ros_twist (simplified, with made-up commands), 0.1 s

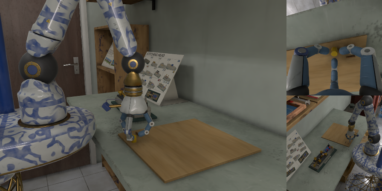R 326 -117 26, -1 0 -100, 66 75 -1, 29, tips 0 -23 133, 20 11 133, -19 12 132. Base. Camera 39 -784 351, 42 87 -24, 90 -44 -1

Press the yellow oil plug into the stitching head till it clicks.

twist: {linear: {x: 0.001, y: -0.001, z: -0.010}, angular: {x: 0.00, y: 0.00, z: 0.00}}
gripper: {position: 0.020}
thumb: {thumb_x: 0.000, thumb_y: 0.000, thumb_z: 0.000}
index: {index_x: 0.000, index_y: 0.000, index_z: 0.000}
middle: {middle_x: 0.000, middle_y: 0.000, middle_z: 0.000}
cmd_vel: {linear: {x: 0.000, y: 0.000}, angular: {z: 0.00}}
